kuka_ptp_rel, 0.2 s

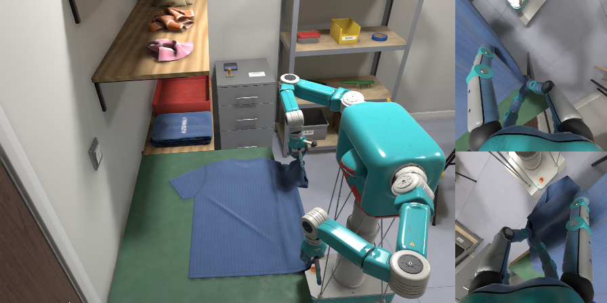R joints 80 60 -70 132 102 -87 89, 291 -181 118, -17 0 -99, 99 -1 -17, 0, tips 0 -8 121, 83 0 119, 0 4 119, -83 0 119. L joints 53 79 -56 124 -92 87 -124, 352 335 58, -8 0 -100, -100 0 8, 0, tips 0 -1 121, 75 0 122, 0 -11 121, -84 0 118. Torso joints 430. Base. Camera 650 1042 1112, -2 -80 -61, -100 6 -4

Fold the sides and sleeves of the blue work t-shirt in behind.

R: PTP_REL {A1 -2.57, A2 -0.69, A3 -1.89, A4 2.71, A5 -3.32, A6 1.71, A7 2.51}
L: PTP_REL {A1 -0.87, A2 0.40, A3 -0.15, A4 1.14, A5 -1.09, A6 -0.93, A7 0.65}
